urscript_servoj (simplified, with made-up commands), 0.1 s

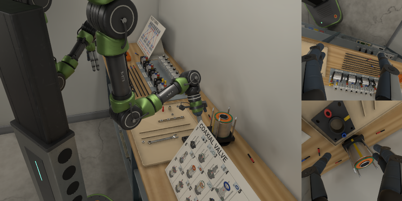R joints 15 -2 105 -31 -105 -44, 476 -390 1019, 42 -18 -89, 81 51 29, 104, tips 0 -61 145, 12 60 146, -12 60 147. L joints 7 -6 130 -34 -99 -135, 413 320 1137, 0 0 -100, 42 91 0, 126, tips 0 75 145, 12 -74 147, -12 -74 147. Torso joints 831. Base. Camera -461 -785 1780, 66 51 -55, 61 -79 1
right: servoj([0.2578, -0.0265, 1.8268, -0.5412, -1.8397, -0.7665])
right: rq_move(46)
right: set_thumb([0.000, -0.061, 0.145])
right: set_index([0.012, 0.060, 0.146])
right: set_middle([-0.012, 0.060, 0.147])
left: servoj([0.1169, -0.0980, 2.2764, -0.5862, -1.7293, -2.3532])
left: rq_move(0)
left: set_thumb([0.000, 0.075, 0.145])
left: set_index([0.012, -0.074, 0.147])
left: set_middle([-0.012, -0.074, 0.147])
set_torso([0.831])
set_base([0.000, 0.000, 0.0000])

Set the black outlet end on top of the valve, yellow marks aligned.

right: servoj([0.2444, 0.0589, 1.6575, -0.6302, -1.8654, -1.0824])
right: rq_move(44)
set_base([0.000, 0.000, -0.0001])
